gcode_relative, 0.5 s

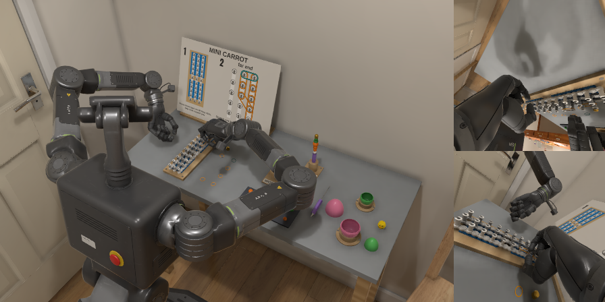R 529 78 41, 2 40 -92, 15 91 40, 2, tips 18 34 106, 18 60 108, 7 43 75, -10 40 66, -21 39 60. L 479 187 61, -25 -93 -28, 38 -36 85, 1, tips 18 -35 106, 18 -59 108, 6 -43 74, -10 -40 66, -22 -39 59. Base. Camera -419 -680 1132, 59 42 -69, 54 -84 -5

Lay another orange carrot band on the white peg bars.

T1 G91 G1 X-2.9 Y1.3 Z-2.9 A3.8 B-2.4 C5.3 S2.0
T2 G91 G1 X0.0 Y0.0 Z0.0 A0.0 B0.0 C0.0 S1.1
